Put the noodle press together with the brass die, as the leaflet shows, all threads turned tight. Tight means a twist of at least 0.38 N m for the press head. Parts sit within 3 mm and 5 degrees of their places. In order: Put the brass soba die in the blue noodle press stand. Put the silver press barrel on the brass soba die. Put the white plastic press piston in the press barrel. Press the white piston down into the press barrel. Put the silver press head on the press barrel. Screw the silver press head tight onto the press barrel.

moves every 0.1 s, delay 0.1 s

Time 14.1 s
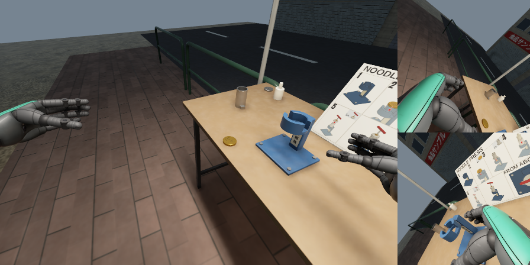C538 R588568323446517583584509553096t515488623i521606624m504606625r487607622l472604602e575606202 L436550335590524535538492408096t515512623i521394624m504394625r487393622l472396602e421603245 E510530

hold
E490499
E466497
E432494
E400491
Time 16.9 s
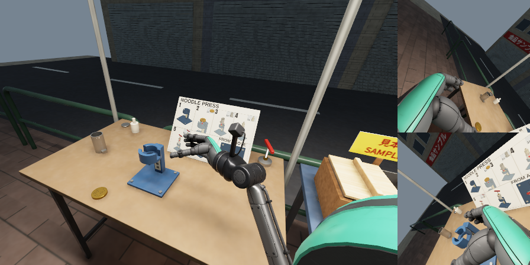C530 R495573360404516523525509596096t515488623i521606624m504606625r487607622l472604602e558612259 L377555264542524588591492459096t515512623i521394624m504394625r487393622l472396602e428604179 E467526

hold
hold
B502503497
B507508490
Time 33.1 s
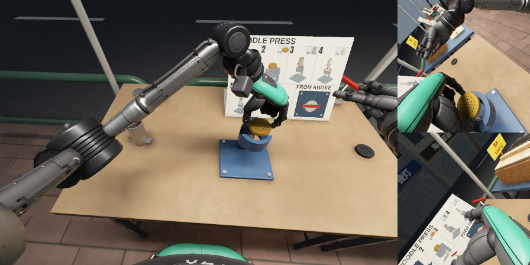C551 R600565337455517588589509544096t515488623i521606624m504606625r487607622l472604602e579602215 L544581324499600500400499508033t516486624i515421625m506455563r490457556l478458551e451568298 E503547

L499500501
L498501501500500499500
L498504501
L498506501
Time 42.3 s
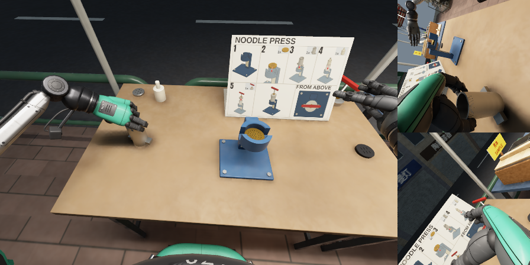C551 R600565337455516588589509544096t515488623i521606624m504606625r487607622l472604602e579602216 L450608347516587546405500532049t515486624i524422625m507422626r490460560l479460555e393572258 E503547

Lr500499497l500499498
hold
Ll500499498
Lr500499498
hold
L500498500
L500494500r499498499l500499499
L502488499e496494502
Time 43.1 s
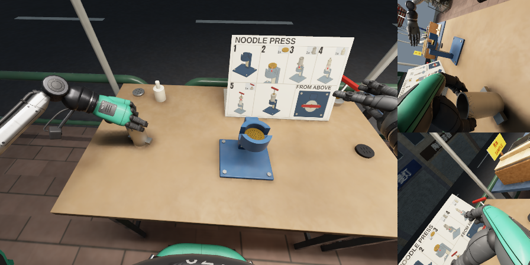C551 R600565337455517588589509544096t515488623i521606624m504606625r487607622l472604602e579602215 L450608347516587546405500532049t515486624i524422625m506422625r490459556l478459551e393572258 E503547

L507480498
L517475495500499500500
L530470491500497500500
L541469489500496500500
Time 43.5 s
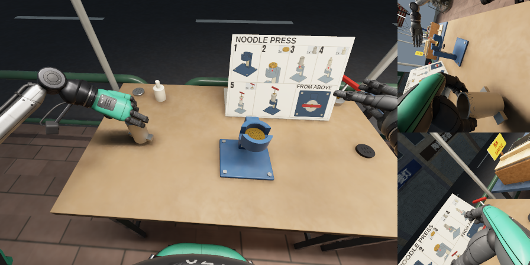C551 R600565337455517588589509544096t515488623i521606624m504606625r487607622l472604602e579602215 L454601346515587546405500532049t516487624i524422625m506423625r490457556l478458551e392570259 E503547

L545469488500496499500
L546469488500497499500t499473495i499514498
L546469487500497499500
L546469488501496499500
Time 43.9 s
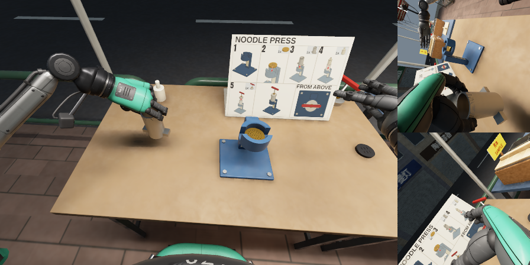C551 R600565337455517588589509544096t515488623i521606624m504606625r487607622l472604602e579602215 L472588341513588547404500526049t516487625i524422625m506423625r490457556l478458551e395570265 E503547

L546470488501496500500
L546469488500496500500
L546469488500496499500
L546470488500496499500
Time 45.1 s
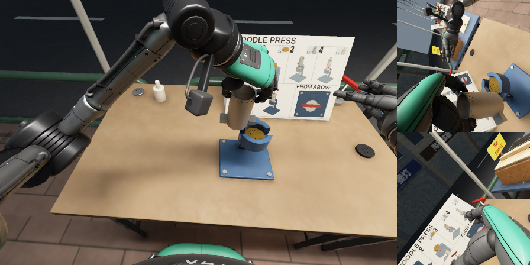C551 R600565337455517588589509544096t515488623i521606624m504606625r487607622l472604602e579602215 L532561326504587549400500508049t515487625i524423626m506423625r490457556l478458551e438565298 E503547

L523500494500499499500e514491505
L511500497e505493503
L504499498e501497501
Le499499500
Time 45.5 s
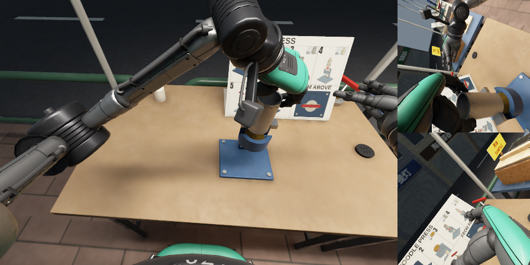C551 R600565337455517588589509544096t515488623i521606624m504606625r487607622l472604602e578602215 L543562324503587549400500506049t515487625i524422626m506423625r490457556l478458551e446562301 E503547

hold
hold
L499500499500499500500
L499502499
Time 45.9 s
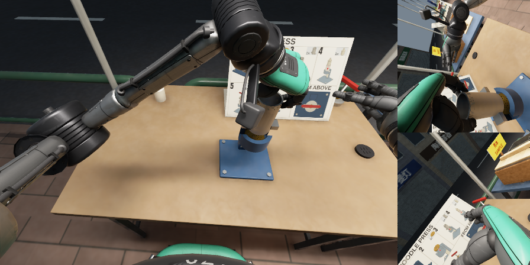C551 R600565337455517588589509544096t515488623i521606624m504606625r487607622l472604602e578602215 L544562324503587549400500506049t515487625i524423626m506423625r490457556l478458551e446562301 E503547

L499505499500499501500
L499507499
L500507499
L500506499
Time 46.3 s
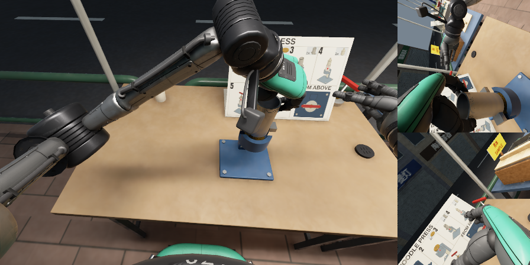C551 R600565337455517588589509544096t515488623i521606624m504606625r487607622l472604602e578602215 L543565324502587549400499505049t515487625i524423626m506423625r490457556l478458551e445563300 E503547

L500505500
L499506500
L499506499
L500506499t502473494m500513496
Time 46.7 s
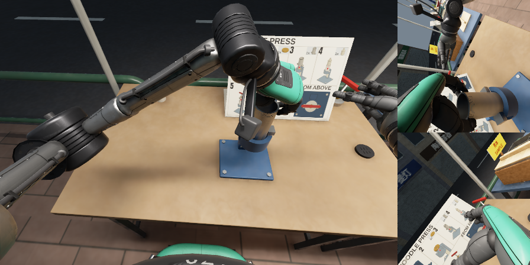C551 R600565337455517588589509544096t515488623i521606624m504606625r487607622l472604602e578602215 L543568324502587549400499505049t515487625i524422626m506423625r490457556l478458551e445564299 E503547

L500505500
L500504500
hold
hold
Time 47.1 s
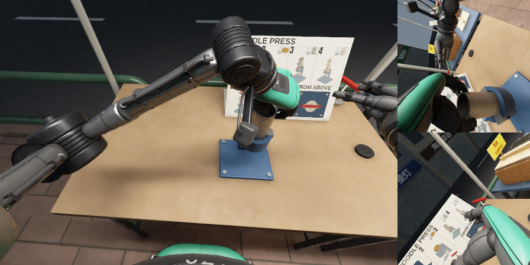C551 R600565337455517588589509544096t515488623i521606624m504606625r487607622l472604602e578602215 L543571324502587549400499505049t516487624i524422626m506423625r490457556l478458551e444566299 E503547

L499500499t500480497i498511499m500510498
Lt500493499i499504499m500504499
Lt500501500i500499500m500499500
Lt500501500m500499500
Lt500502500i500498500m500498500
Lt500502500i500498500m500498500
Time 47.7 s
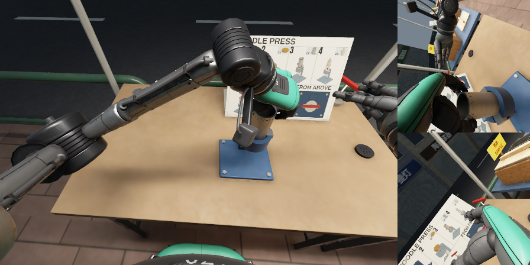C551 R600565337455517588589509544096t515488623i521606624m504606625r487607622l472604602e578602215 L543571324502587549400499505054t516489624i524420626m507420626r490457556l478458551e444566299 E503547

Lt500505500i500495500m500495500r500501501l500501501
Lt500506500i500493500m500493500r500501502l501503503
Lt499504500r500502506l500501504
Lr500501504l501502504
L500499500t499500500r500503504l501501506
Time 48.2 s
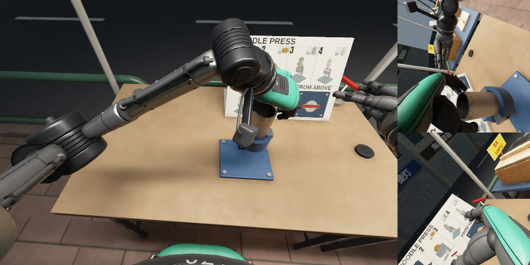C551 R600565337455517588589509544096t515488623i521606624m504606625r487607622l472604602e579602215 L543571324502587549400499505066t516494624i524413626m507413626r490458558l478460553e444566299 E503547

L500495500r500501505l501501504
L500490500t500499500
L500483500r500499503l500500501
L500478500l500500501
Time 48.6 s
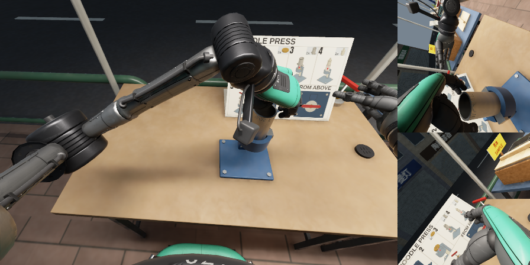C551 R600565337455517588589509544096t515488623i521606624m504606625r487607622l472604602e579602215 L543569324502587549400499505067t515494624i524412626m507413626r490460565l479461559e444565299 E503547

L500478500
L501483499
L500490499
hold
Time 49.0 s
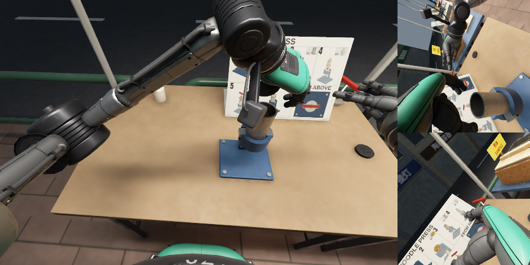C551 R600565337455516588589509544096t515488623i521606624m504606625r487607622l472604602e579602215 L544561324502587549400499505067t515494624i524412626m507413626r490460566l478461559e447561301 E503547

L500499500
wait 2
L500500500t500502500i499497500m499505498
Lt500507501i496491501m498520490
Lt500514500i494486499m499539470
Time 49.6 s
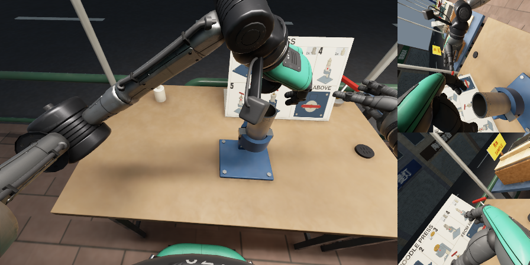C551 R600565337455517588589509544096t515488623i521606624m504606625r487607622l472604602e578602215 L544560324502587549400499505067t515494624i524412626m506414625r490460566l478461559e447560302 E503547

Lt500515499i493487498m500536456
Lt500511498i495492498m502521462
hold
Lm500501493
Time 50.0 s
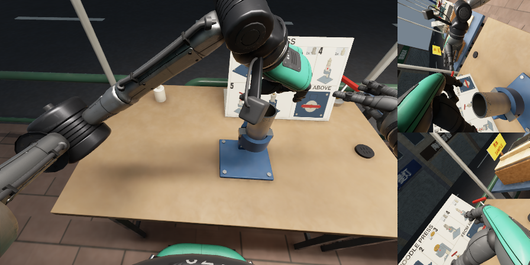C551 R600565337455517588589509544096t515488623i521606624m504606625r487607622l472604602e579602215 L543560324502587549400499505070t515510624i516395624m506456582r490460566l478461559e447560301 E503547

hold
L499498501t500498501i500503501m500500499
L493491506500499500500t500492501i500508501
L486485513500497500500t500489501i500512501
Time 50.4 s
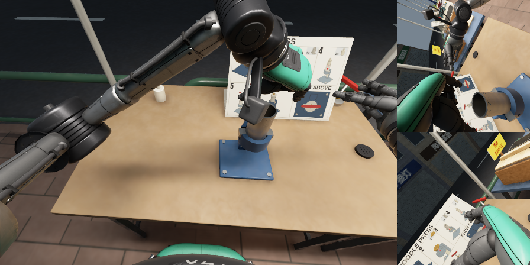C551 R600565337455517588589509544096t515488623i521606624m504606625r487607622l472604602e579602215 L543560324502587549400499505071t515512623i515397625m506457575r490460566l478461559e447560302 E503547

L478491522500495500500t500486501i500510500
L471501529500494500500
L467511533500494500500t500495499i500507499
L466517534500494500500t500497498i500510499
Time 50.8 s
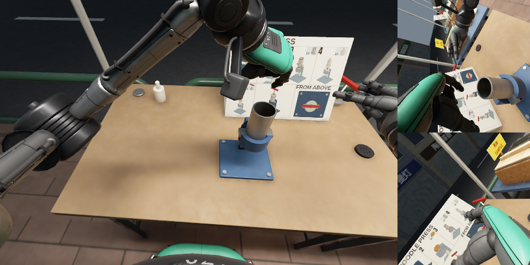C551 R600565337455516588589509544096t515488623i521606624m504606625r487607622l472604602e578602216 L535557332499587549400500498048t515496626i515410626m506457575r490460566l478461559e441559302 E503547

L466519534500494500500t500492500i500511500
L466518534501494500500t500490500i500512500
L466518534501494500500t500489500i500511500
L466518534500494500500t500491500i500505500
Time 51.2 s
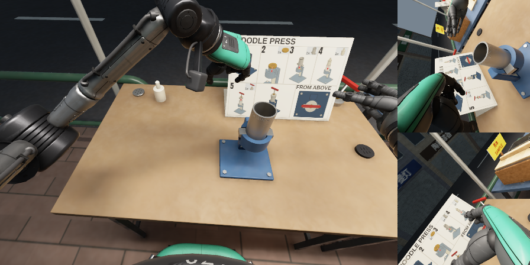C551 R600565337455517588589509544096t515488623i521606624m504606625r487607622l472604602e579602215 L520564347495587549401500490035t515489625i515423625m506457575r490460566l478461559e430562298 E503547

L466518534500494500500t500491500i500504500
L466518534501494500500t500500499i500503500
L466518534501494500500t501492498i501513497m500500498r500500499l501500499
L466519533501494501500t500497500i499501500m500499500r500500501l501500500
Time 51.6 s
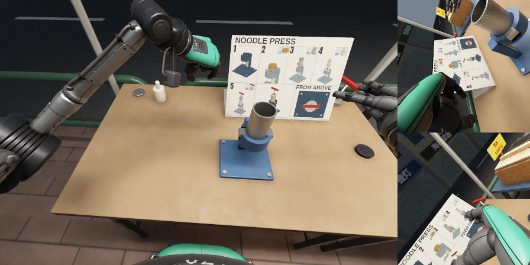C551 R600565337455517588589509544096t515488623i521606624m504606625r487607622l472604602e579602215 L505572362491587548402500481022t515480625i516430625m506457575r490460566l478461559e423564294 E503547

L466518533501494500500t500493499i500504499m500500499r500500499
L466518534501494500500t501486497i501510497m500500497r500500498l500499498
L466518534500494500500t500501500i500498500m500500501r500500501l500500501
L466518534500494500500t500504502i499493502r500500501l500500501
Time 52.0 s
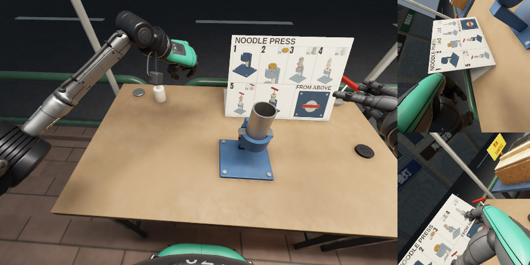C551 R600565337455517588589509544096t515488623i521606624m504606625r487607622l472604602e579602215 L491580376486587548404500473010t516472623i516438624m506457573r490460565l479461559e419565292 E503547

L466518534501494500500t499507502m500500502
L466518534501494500500
L467518534501494500500
L468517533501494500500
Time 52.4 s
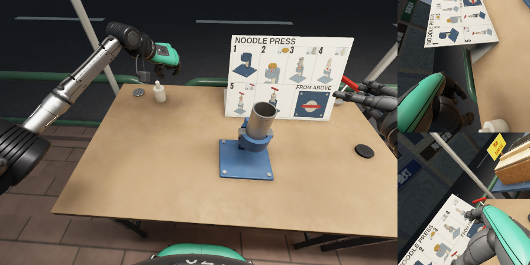C551 R600565337455517588589509544096t515488623i521606624m504606625r487607622l472604602e579602215 L476588391482587546407500464017t515475624i515431626m506457574r490460566l479461560e419564292 E503547

L471515529501495500500
L476512524501495500500
L484509517
L490505511501498501500
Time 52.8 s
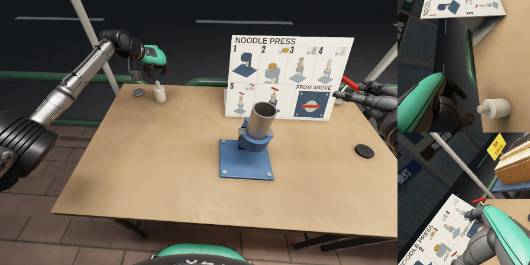C551 R600565337455517588589509544096t515488623i521606624m504606625r487607622l472604602e579602215 L463595403479587545410500457017t515475624i515431626m506457574r490460566l479461560e423562295 E503547

hold
hold
hold
hold
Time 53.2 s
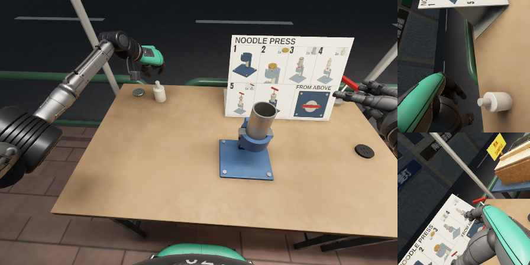C551 R600565337455517588589509544096t515488623i521606624m504606625r487607622l472604602e578602215 L461597406478587545410500456017t515475624i515431626m506457574r490460566l479461560e425561296 E503547

L500503500
L501507500
L502513499
L502517499t500497500i500504500
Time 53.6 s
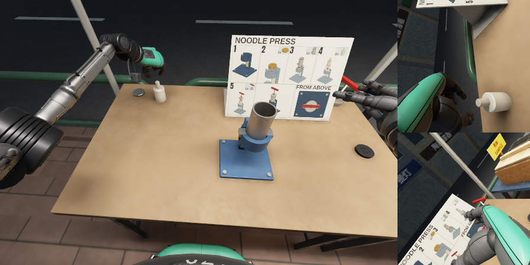C551 R600565337455517588589509544096t515488623i521606624m504606625r487607622l472604602e579602215 L461598406478586545410500456017t515475624i515431626m506457574r490460566l479461560e425562296 E503547

L501518499501501500500t500495500i500506500
L501514500t500495500i500506500
L501510500t500496500i500506500
L501505500t500496500i501506500
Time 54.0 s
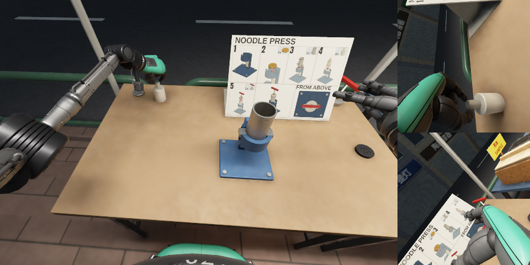C551 R600565337455517588589509544096t515488623i521606624m504606625r487607622l472604602e579602215 L461605406478586546410500456009t515471624i515437626m506457574r490460566l479461560e426564295 E503547

L500502499t500496500i501507500
Lt500499500i501504499
Lt501493498i501509497m500500499r500500499l500500499
Lt501486495i502515494m500500497r500500497l500500497
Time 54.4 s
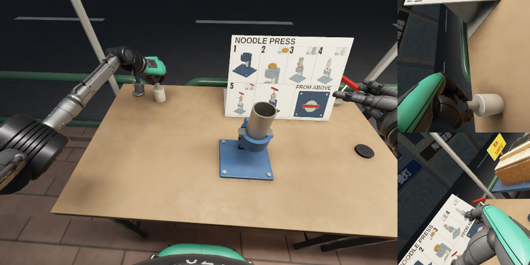C551 R600565337455516588589509544096t515488623i521606624m504606625r487607622l472604602e578602216 L461606406478586546410500456007t515470625i516440626m506457574r490460566l479461560e426565295 E503547

Lt502482494i503517493l501500497
Lm500500497r500500497
L500499500i503518493m500500497r500500497l501499497
L500496500m500500497
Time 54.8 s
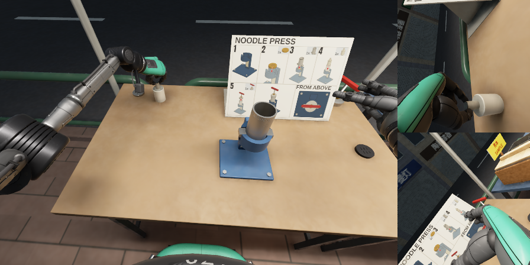C551 R600565337455517588589509544096t515488623i521606624m504606625r487607622l472604602e579602215 L461606406478586546410500456005t515468624i516441625m506456571r490460563l479461557e426565295 E503547

L500492500m500500497r500500497
L503485498i503517494m500500497r500499497l500500498
L507479493500502500500
L514473485500504501500m500500497r500499497l500500498
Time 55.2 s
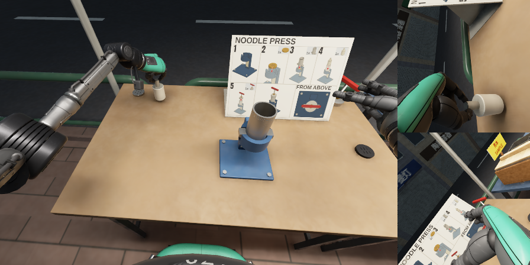C551 R600565337455517588589509544096t515488623i521606624m504606625r487607622l472604602e579602215 L462602405478586546410500457005t515468624i516441626m507456567r490459559l479460553e426564295 E503547

L521470477500506501500
L527469472499508500500
L529468470499509500500t502482494m500499498r499499499l500499499e488496497
L530467469500509500500
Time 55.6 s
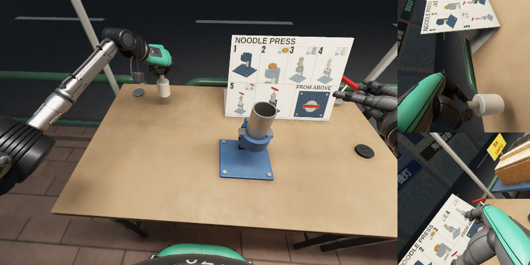C551 R600565337455516588589509544096t515488623i521606624m504606625r487607622l472604602e579602215 L472590396482586548406500466005t515468624i516441626m507456564r490459557l479460552e421564293 E503547

L530467469500509500500
L531466469499509499500r500498499l500499499
L530467469499509499500
L530467469499509500500
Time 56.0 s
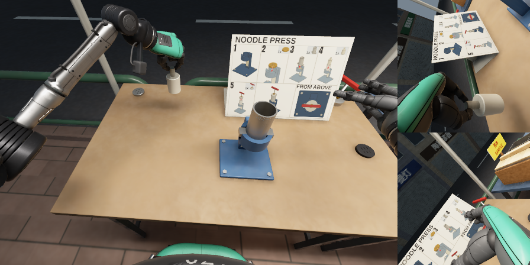C551 R600565337455516588589509544096t515488623i521606624m504606625r487607622l472604602e579602215 L485576383488586550402500478005t516468624i516441626m507455563r490457556l478458551e418562293 E503547

L530467469499510500500
L531467469499510500500
L530467470499509500500
L530467470500509500500
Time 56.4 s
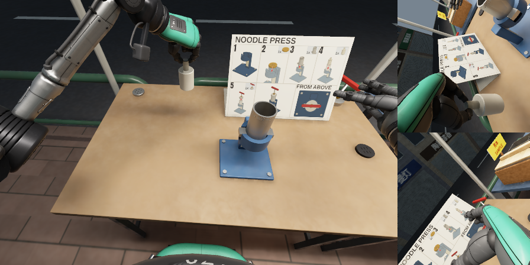C551 R600565337455517588589509544096t515488623i521606624m504606625r487607622l472604602e579602215 L497562369495586551400499492005t516468624i516441626m507455563r490457556l478458550e420559295 E503547

L530467470500509500500
L530468469499509500500
L530470469499509500500
L531474468500509500500
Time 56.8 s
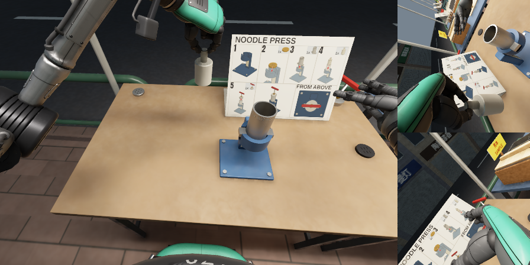C551 R600565337455517588589509544096t515488623i521606624m504606625r487607622l472604602e579602215 L510549356501586551400499504005t516468624i516441626m507455563r490457556l478458550e426554300 E503547

L532479467500509499500
L533485466499509499500
L534490465499509500500
L536495465500509500500
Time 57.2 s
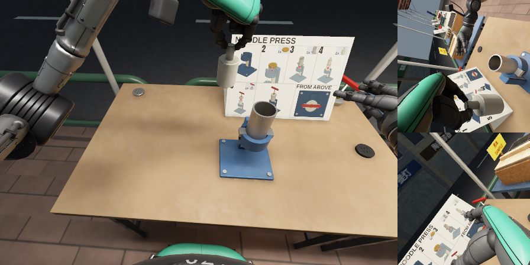C551 R600565337455517588589509544096t515488623i521606624m504606625r487607622l472604602e579602216 L524541342509586550402500518005t516468624i516441626m507455563r490457556l478458550e434550303 E503547

L536499464500508500500
L533501467500507500500e517495503
L527501472500507500500e509488503
L519500480500505499500e505490502
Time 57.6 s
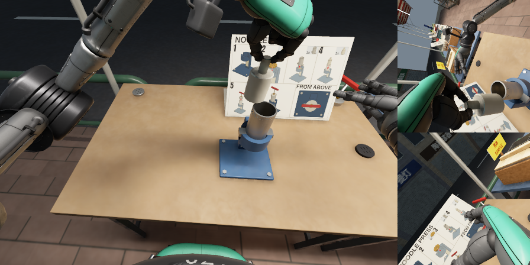C551 R600565337455516588589509544096t515488623i521606624m504606625r487607622l472604602e578602216 L539541328514586549404499529005t516468624i516441626m507455563r490457556l478458550e443548305 E503547

L511500488499503499500
L505500495
hold
hold
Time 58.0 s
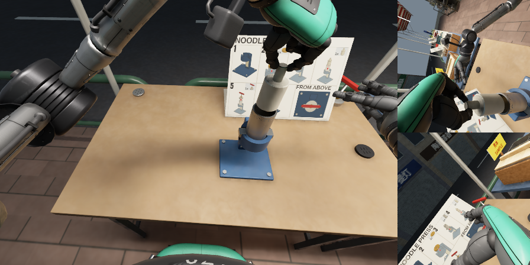C551 R600565337455517588589509544096t515488623i521606624m504606625r487607622l472604602e579602215 L544541323516587548405500532005t516468624i516441626m507455563r490457556l478458550e445545306 E503547

hold
L499501500
L499504500500500499500
L499507500
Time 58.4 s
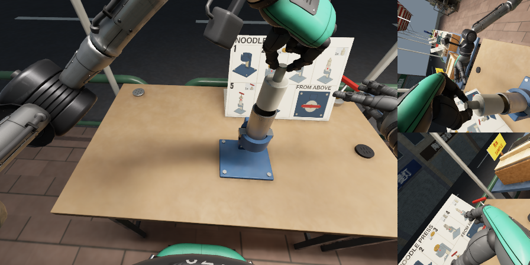C551 R600565337455516588589509544096t515488623i521606624m504606625r487607622l472604602e578602215 L544542324516587547405500532005t516468624i516441626m507455563r490457556l478458550e445546306 E503547

L499509500
L499509500
L500508500
L500507500
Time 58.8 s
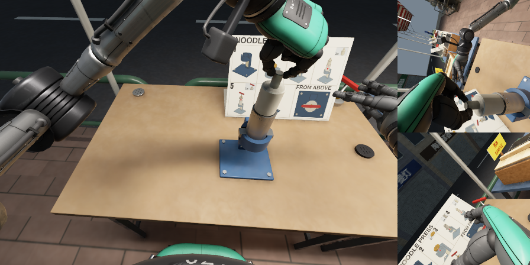C551 R600565337455517588589509544096t515488623i521606624m504606625r487607622l472604602e579602215 L543545324517586547405501533005t516468624i516441626m507455563r490457556l478458550e444548305 E503547

L500506500
L500503500
L500501500
hold
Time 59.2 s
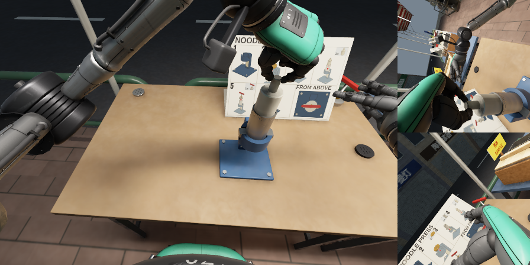C551 R600565337455517588589509544096t515488623i521606624m504606625r487607622l472604602e579602215 L543548324517586547405501533005t516468624i516441626m507455563r490457556l478458550e443550305 E503547

hold
L500506500
L500514500
L499522500
L499528500
